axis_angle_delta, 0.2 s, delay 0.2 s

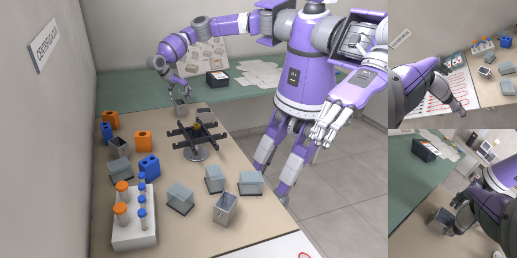R 368 -389 100, 0 0 -100, -98 22 0, 59, tips 15 10 124, 24 84 126, 6 84 125, -10 40 66. L 406 369 356, 0 0 -100, -100 0 0, 96, tips 15 12 123, 21 -106 124, 4 -106 125, -13 -107 122. Base. Camera 896 578 657, -44 -70 -56, -84 54 0

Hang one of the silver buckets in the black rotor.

right position: 0.0 0.1 -0.7; rotation: -0.71 -0.25 -0.66 0.1; gripper: 5.9; thumb: 0.0 0.0 0.0; middle: 0.0 -0.1 0.0; ring: 0.0 0.0 -0.1
left position: 0.0 0.0 0.0
base: 0.0 0.0 0.0
